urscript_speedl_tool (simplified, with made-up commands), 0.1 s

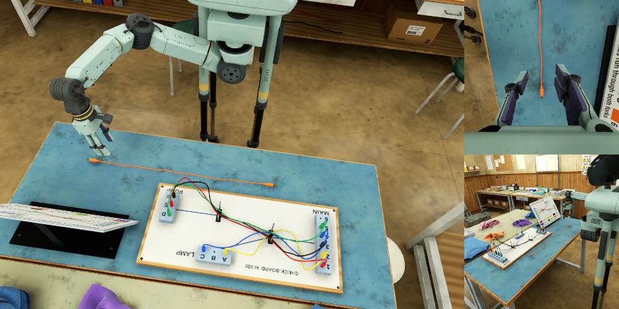R -384 938 687, 21 98 -6, -15 -2 -99, 50. Base. Camera 1860, 4 82 58, 100 -5 0

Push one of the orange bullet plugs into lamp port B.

speedl(in_tool([-0.183, 0.002, 0.039, 0.06, -0.56, -0.08]), a=5)
rq_move(149)
set_base([0.000, 0.000, 0.00])
